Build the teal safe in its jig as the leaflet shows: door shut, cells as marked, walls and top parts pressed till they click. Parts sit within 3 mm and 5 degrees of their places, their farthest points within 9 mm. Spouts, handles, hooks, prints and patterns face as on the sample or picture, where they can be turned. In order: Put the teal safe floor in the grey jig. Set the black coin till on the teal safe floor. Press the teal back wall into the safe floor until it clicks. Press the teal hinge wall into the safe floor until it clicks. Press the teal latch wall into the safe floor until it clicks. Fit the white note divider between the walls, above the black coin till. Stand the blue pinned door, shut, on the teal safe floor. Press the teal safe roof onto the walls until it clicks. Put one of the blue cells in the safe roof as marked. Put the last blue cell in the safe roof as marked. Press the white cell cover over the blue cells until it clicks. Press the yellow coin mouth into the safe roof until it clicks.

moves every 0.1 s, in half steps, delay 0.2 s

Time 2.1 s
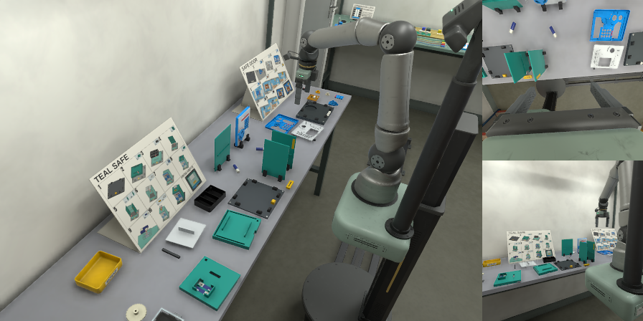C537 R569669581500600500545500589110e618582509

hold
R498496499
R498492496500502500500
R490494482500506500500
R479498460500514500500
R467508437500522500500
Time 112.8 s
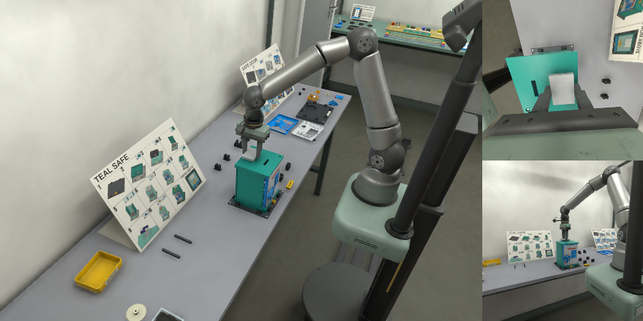C537 R517694514500600500411500546044e596591522

hold
hold
hold
R500496500
R502488501
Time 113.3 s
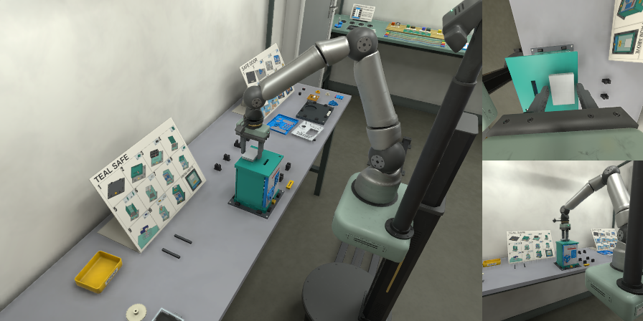C537 R517694514500600500411500546055e596591522

R506472502
R514458504500500500483
R539462514
R564476523
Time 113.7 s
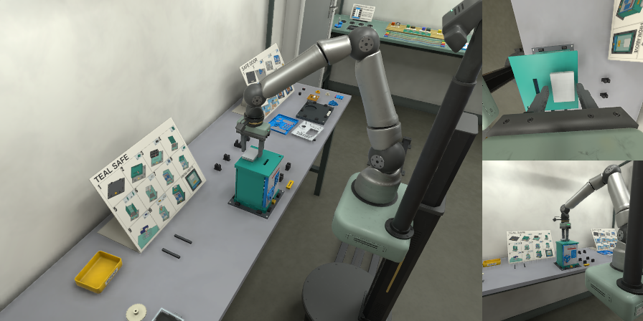C537 R518690514500600500411500546055e600589520

R581496530
R590514531500498500500
R590528531
R586540530
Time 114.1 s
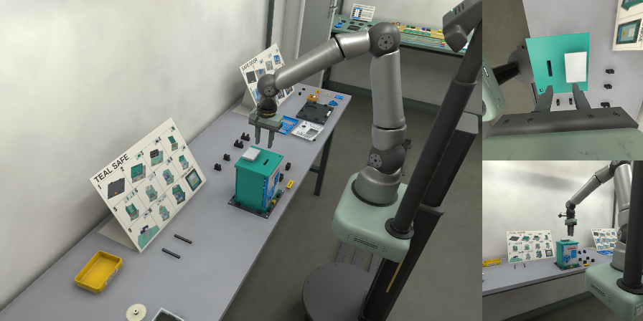C537 R533686519500600500411500545038e614583509

R575556528
R564570523
R551584517
R537592513
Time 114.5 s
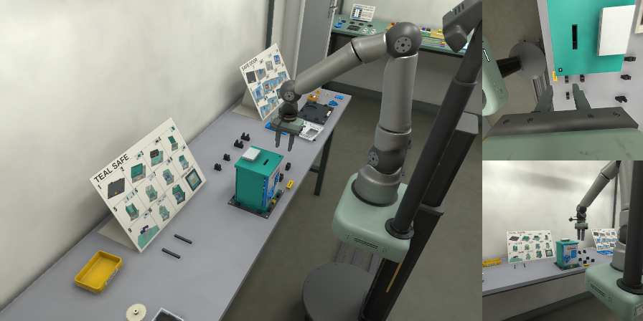C537 R551697525499600500411499545038e618582504

R523594508
R516592505
R509580501
R504562501
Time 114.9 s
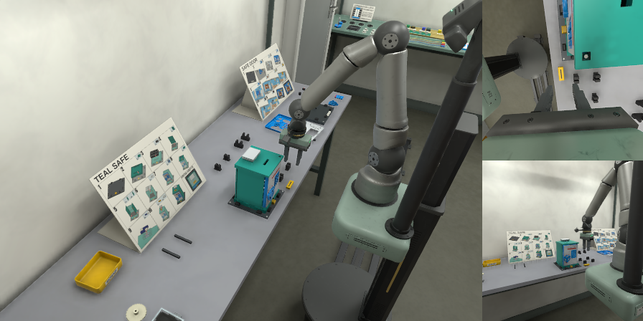C537 R558717528500600500411500545038e610586520

R502538501
R499518502
hold
R500500500
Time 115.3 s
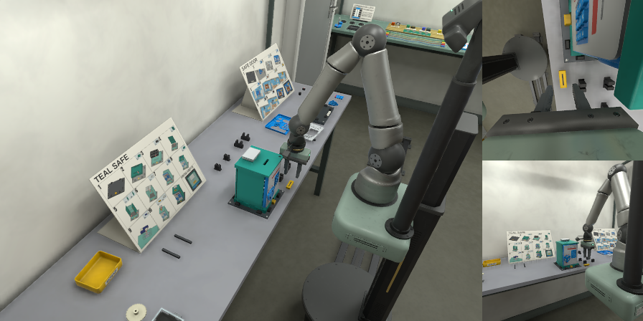C537 R559729528500600500411500545038e602591526

hold
hold
R500504500
R500512500
R500526500
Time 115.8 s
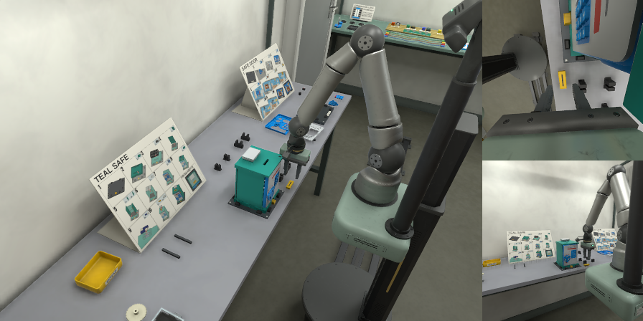C537 R559730528500600500411500545038e602591526

R500540500
R500544500
R501542498
R500530500
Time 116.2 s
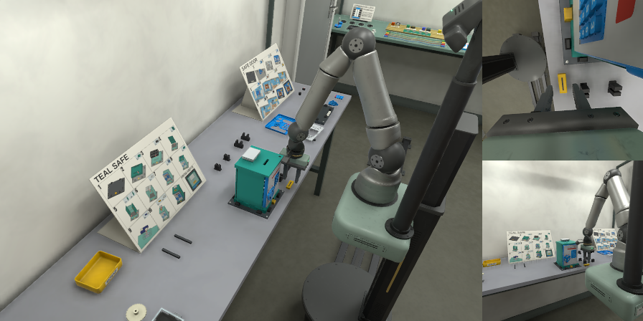C537 R559737528500600500411500545038e594595529

R500516500
hold
hold
R500500500
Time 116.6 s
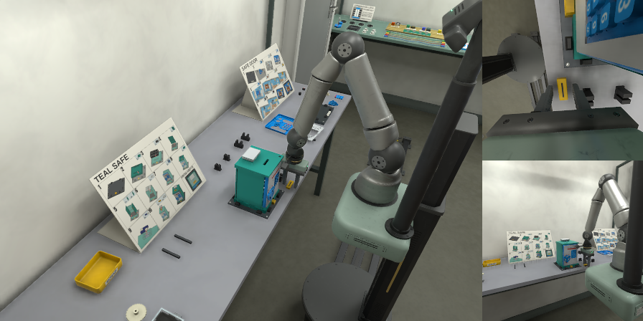C537 R559742528500600500411500545038e589597529

R500500500500500500462
hold
hold
hold
hold
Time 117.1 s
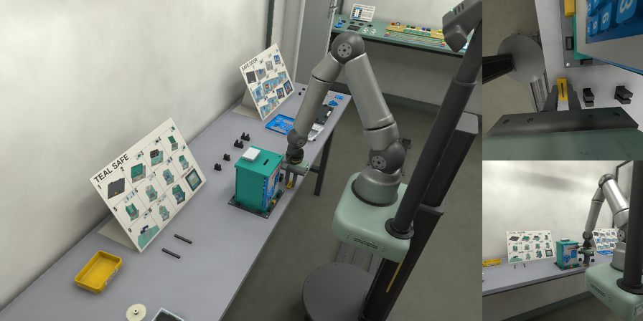C537 R559742528500600500411500545017e589597529

hold
R500496500
R500488500
R500468500
R498446499
R498426499
